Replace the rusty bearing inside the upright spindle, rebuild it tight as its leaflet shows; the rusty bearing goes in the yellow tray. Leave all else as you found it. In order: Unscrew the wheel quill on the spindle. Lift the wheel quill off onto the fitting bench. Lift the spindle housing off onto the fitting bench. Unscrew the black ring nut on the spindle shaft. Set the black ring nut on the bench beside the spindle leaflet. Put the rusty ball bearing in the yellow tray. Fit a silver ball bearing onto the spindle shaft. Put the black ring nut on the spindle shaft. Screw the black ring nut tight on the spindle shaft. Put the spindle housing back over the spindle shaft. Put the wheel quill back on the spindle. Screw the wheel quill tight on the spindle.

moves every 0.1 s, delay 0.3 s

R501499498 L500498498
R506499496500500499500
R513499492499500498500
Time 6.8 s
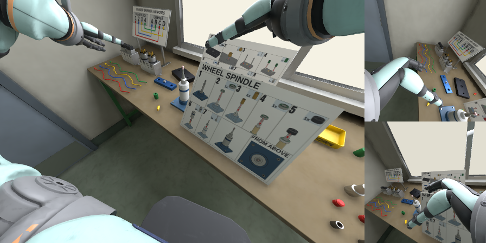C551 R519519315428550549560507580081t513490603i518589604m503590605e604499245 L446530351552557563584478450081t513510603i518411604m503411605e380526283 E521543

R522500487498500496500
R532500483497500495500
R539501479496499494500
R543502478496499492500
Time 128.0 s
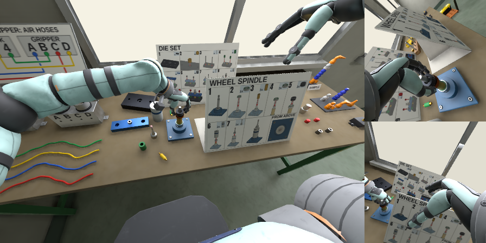C552 R556526324453588500501500600081t513490603i518589604m503590605e627523258 L502590333499600500403499477035t512485605i520437605m505437606e419547288 E485544

L501498498500536499500t500495500
L500498498500521500500t500495500i500505500m500505500
Lt500498500i500501500m500502499
Lt501490498i499504499m500505498
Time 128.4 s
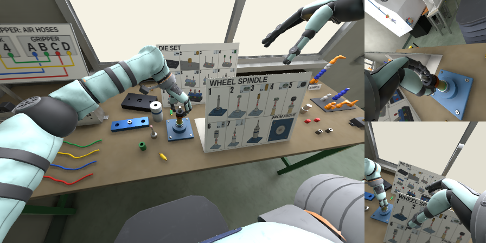C552 R556526324453588500501500600081t513490603i518589604m503590605e626523258 L502590333501600500411501545028t512481605i520440605m505441606e435551291 E485544

Lt501483495i499507498m500508496
L499498498500499500500t502481494i499509498m500510496
L499498498500488500500t501481494i499510497m500511496
L499498498500474500500
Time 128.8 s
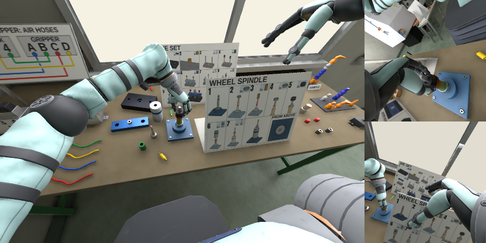C552 R555526324453588500501500600081t513490603i518589604m503590605e626523258 L502590333500600500414501551026t513480605i520442605m505442605e438551291 E485544

L499497498500461500500i498509498
L499497498500451500500e460487492
L499498498501446500500
L499498498501445500500
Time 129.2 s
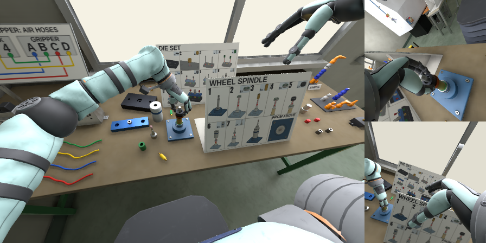C552 R555526323453588500501500600081t513490603i518589604m503590605e626523258 L502590333500600500401500517025t512479604i521443605m506443605e427551290 E485544

L500497498500445499500
L500498498500445499500
L500498498500445499500t504481495
L499497498501445500500
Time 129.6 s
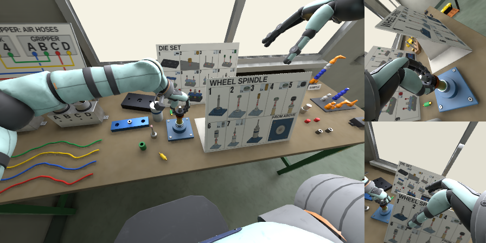C552 R556526324453588500501500600081t513490603i518589604m503590605e627523258 L502590333499600500421499439025t511479604i520442605m506442605e418537287 E485544

L500497499501445501500
L500498499501445501500t503485496i499507498m499509497
L500497499501453501500t501494499i500503499m500503499
L500497499501464501500t499500500i500499500m500499500
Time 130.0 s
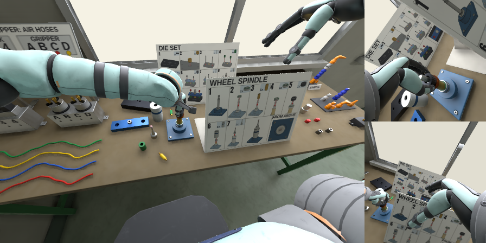C552 R556526324453588500501500600081t513490603i518589604m503590605e626523258 L502590333501600499491499400025t512479604i520442605m506443605e431523288 E485544

L499497499501484501500t500501500i500498500m501499500
L499498498500506501500t500501500i500498500m500498500
L499498499500528500500t501502500i500497500m500498500
L499498499500546500500t500504500i500496500m500496500
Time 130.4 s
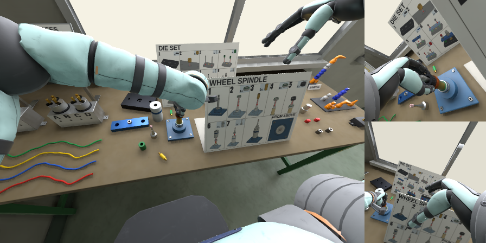C552 R555526324453588500501500600081t513490603i518589604m503590605e626523258 L502590333500600500541500409028t510481605i521441605m506441606e446517287 E485544

L498499498500554500500i500497500
L498499499500555499500
L499499499500555499500t501501500
L499498499500553499500t502496500i499502500m500503500
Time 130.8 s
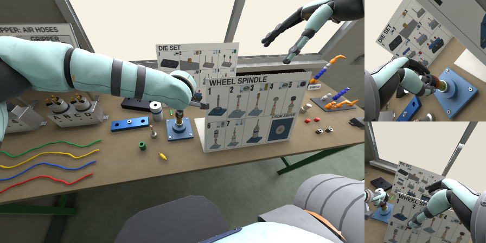C552 R555526324453588500501500600081t513490603i518589604m503590605e626523258 L502590333499600500482500402034t511484605i521437605m506437606e429525288 E485544

L499498500501540499500t502494500i499505500m500506500
L500498500501523498500
L500498499500505499500t501495500i500505500m500506500
L499499499499490500500t500497499i500501500m500502499
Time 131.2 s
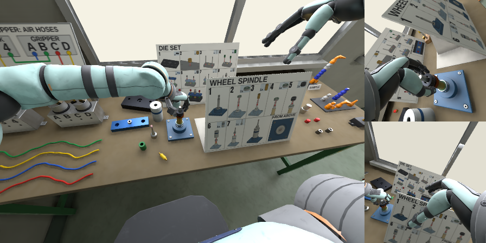C552 R556526324453588500501500600081t513490603i518589604m503590605e627523258 L502589333499600500421500439031t512482605i520439605m506439606e417537287 E485544

L499499499499471500500t501490498i500503499m499505498
L499499498500454500500t501483495i499507498m499508496
L500498498501446500500t502481494i499509497m499510496
L500498499501445500500t502481495i499509498m500511496
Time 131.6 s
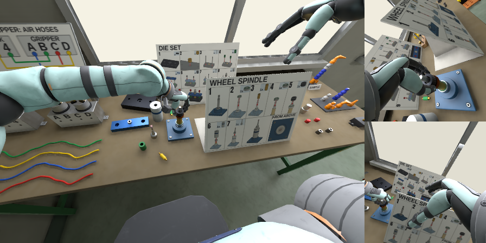C552 R556526324453588500501500600081t513490603i518589604m503590605e627523258 L502590333500600499430500429027t512481604i520441605m506441606e418534287 E485544

L500498499500445500500e552470501
L500497499500447501500t502485497i499507499m500508498
L500497499501460502500t501494498i499502499m500503499
L499498499501478501500t500500499i500499500m499499500
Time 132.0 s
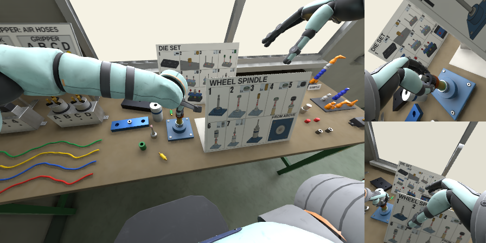C552 R555526324453588500501500600081t513490603i518589604m503590605e626523258 L502590333501600499505499400025t512479604i520442605m506442605e435521288 E485544

L499498499500501500500t501501500i500498500m499499500
L499498498500522500500t501501500i500498500m500498500
L498498498500539500500t501502500i500497500m500498500
L498499498500550500500t500501500
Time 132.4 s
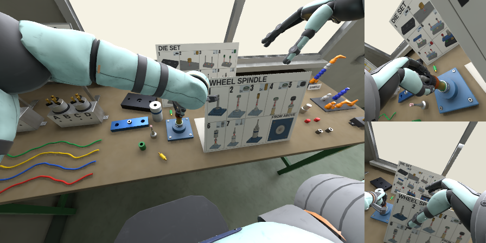C552 R555526324453588500501500600081t513490603i518589604m503590605e626523258 L502590333500600500538500407028t511481604i520441605m505440605e445517287 E485544

L499499499500554500500
L499499499500555500500t500501500m500499500
L499499499500555499500t501501500i500499500m500499500
L500498499500555499500
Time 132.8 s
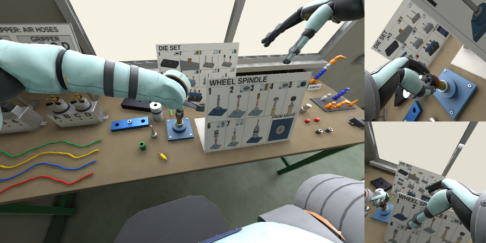C552 R555526324453588500501500600081t513490603i518589604m503590605e626523258 L502590333499600500470499405032t512483604i520439605m505438606e426526288 E485544

L500498500500555499500
L499499500500555499500
L500499499499555498500
L500498498499555498500t500498500i500501500m500503499
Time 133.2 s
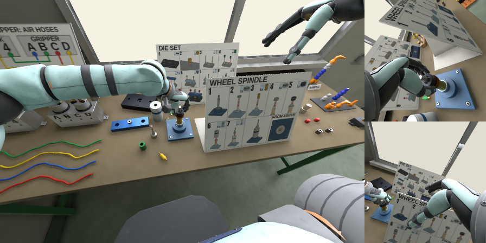C552 R556526324453588500501500600081t513490603i518589604m503590605e627523258 L502589333498600500409499458034t513484604i520438605m505438606e418540288 E485544

L501498498500547499500t500496500i500504500m500506499
L501499498500536500500t500496500m500505500
L500499497500521500500t500496500i500504500m500504500
L499498497500508500500t500499500i499500500m501500500
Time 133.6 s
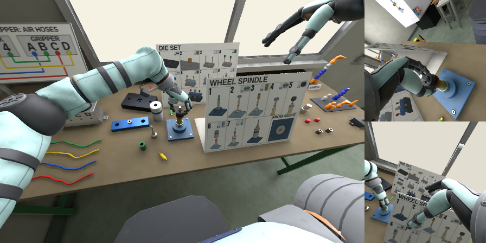C552 R556526323453588500501500600081t513490603i518589604m503590605e627523258 L502589333501600500406500534031t513482604i520439605m505440605e431550291 E485544

Lt501491499i499503500m500503499
Lt501484496i499506498m500506497
L499499498500498500500t501482495i499508498m500509497
L500498498500487500500t501481495i499510498m500511497e489506499
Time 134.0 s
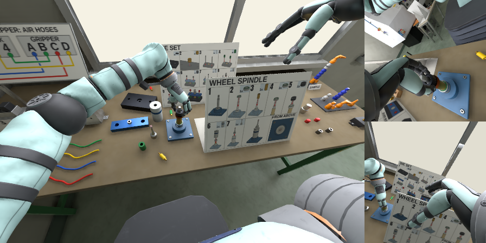C552 R555526323453588500501500600081t513490603i518589604m503590605e626523258 L502589333501600500414501551028t513481604i520440605m505441605e437550291 E485544

L500497498500474501500i499509498m500510497
L499497499500461500500
L499497499500450500500t502481494
L499497499500446500500
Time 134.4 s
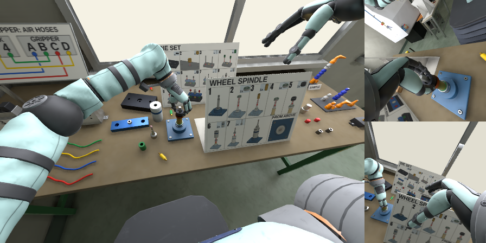C552 R555526323453588500501500600081t513490603i518589604m503590605e626523258 L502589333500600500406500533025t512480604i520442605m505443605e431551291 E485544

L499497498501446499500
L500497498501445499500e491467496
L500497498500445499500
L500496499500446499500
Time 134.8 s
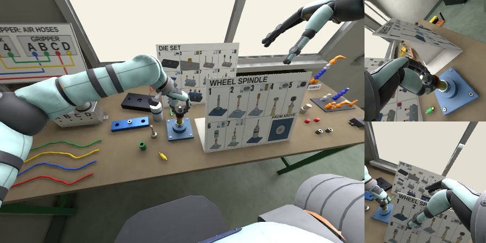C552 R556526324453588500501500600081t513490603i518589604m503590605e627523258 L502589333499600500410499457024t513479604i520442605m505443605e418543288 E485544

L500496499501445500500
L500497499501445501500
L500496499501446501500
L499496499501453501500
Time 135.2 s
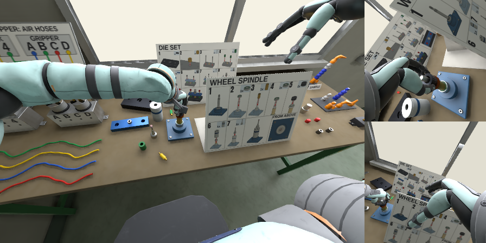C552 R556526323453588500501500600081t513490603i518589604m503590605e627523258 L502589333501600499471499404024t513479604i520442605m505443605e425529288 E485544

Re500500501 L499497499501463501500e544478495
L499497499501479501500
hold
L499498499500499501500
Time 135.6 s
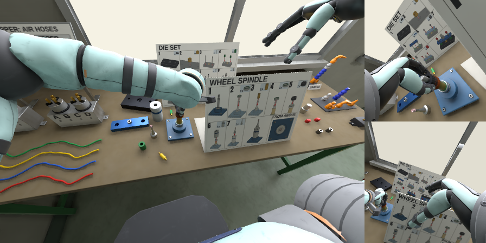C552 R555526323453588500501500600081t513490603i518589604m503590605e626523258 L502588333501600500539499408024t513479604i520442605m505442605e444518287 E485544

L499498499
hold
L500497499
L499491499
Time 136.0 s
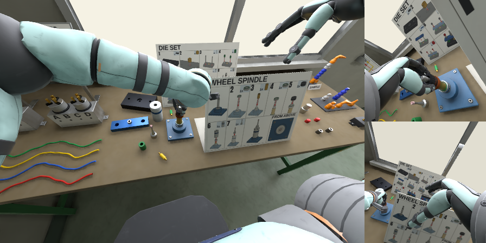C552 R555526323453588500501500600081t513490603i518589604m503590605e626523258 L502588333500600500545500411025t513479604i520442605m505443605e447517287 E485544

L499484499
L499478498
L499473497500501500500
L501474493500504500500
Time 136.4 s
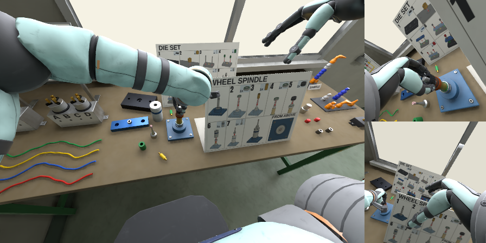C552 R555526323453588500501500600081t513490603i518589604m503590605e626523258 L502585333500600500545500411025t513479604i520442605m505443605e446515286 E485544

L503480487500508500500
L507495478500512500500
L509511470500514500500
L510523467500516500500
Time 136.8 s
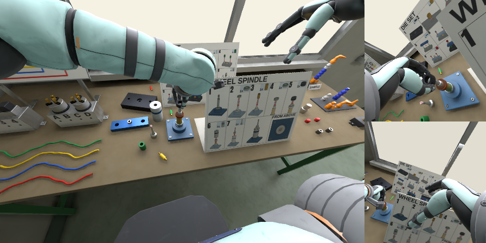C552 R555526323453588500501500600081t513490603i518589604m503590605e626523258 L503575330500600500539500408025t513479604i520442605m505443605e444509283 E485544

L510530466500517500500
L510534467499518500500
L510536469499518499500
L509538471500518499500
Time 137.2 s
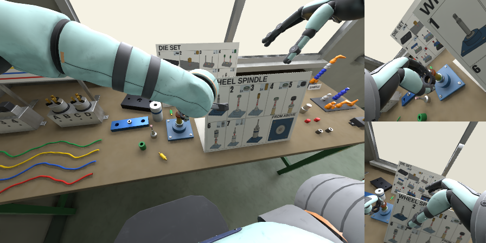C552 R555526324453588500501500600081t513490603i518589604m503590605e626523258 L507585317500600501516501401025t513479604i520442605m505443605e442512285 E485544

L508539472500518500500
L506537475499517500500t503482495m499510496
L505534480499516499500
L503527487500512499500
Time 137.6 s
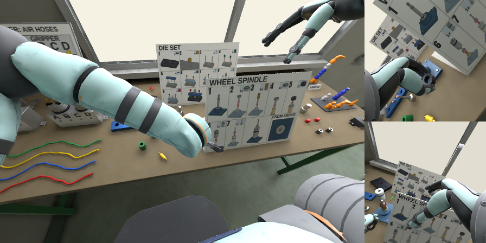C552 R555526324453588500501500600081t513490603i518589604m503590605e626523258 L511602304500600501488501401024t513479604i520442605m505443605e443523289 E485544

L501518493500508500500
L500509497
hold
Lt500482495m501509497
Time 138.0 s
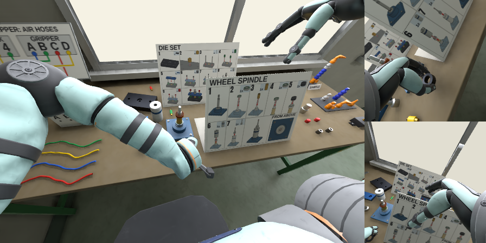C552 R555526324453588500501500600081t513490603i518589604m503590605e626523258 L513614299500600500470500405024t514479604i520442605m504443605e442534291 E485544

hold
hold
hold
hold
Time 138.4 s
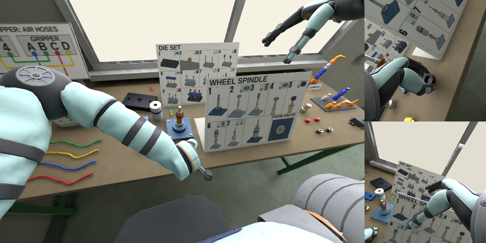C552 R555526324453588500501500600081t513490603i518589604m503590605e626523258 L513615299500600500469500405025t514479604i520442605m505443605e442535291 E485544

L499504499
L499509499
L499508499
L499506499t500486497i499506499m500507498
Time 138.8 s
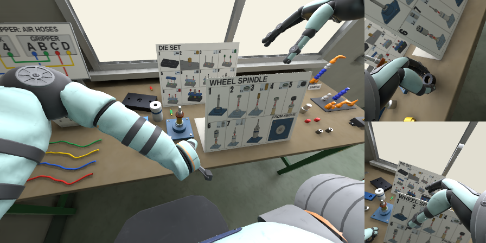C552 R555526324453588500501500600081t513490603i518589604m503590605e626523258 L513616299500600500469500405025t514479604i520442605m505443605e442536291 E485544

Lt500495499i500502500m500502499
Lt500501500i500499500m500499500
Li500499500m500499500
Lt500502500i500498500m500498500
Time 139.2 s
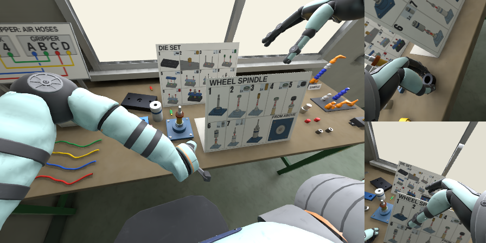C552 R555526324453588500501500600081t513490603i518589604m503590605e626523258 L513619299500600500469500405025t513480604i520442605m505443605e442538292 E485544

Lt500502500i500497500m500497500
Lt500506500i500493500m500493500
Lt500507500i500492500m500493500
Lt499508500i500492500m500493500
Li500494500m500495500
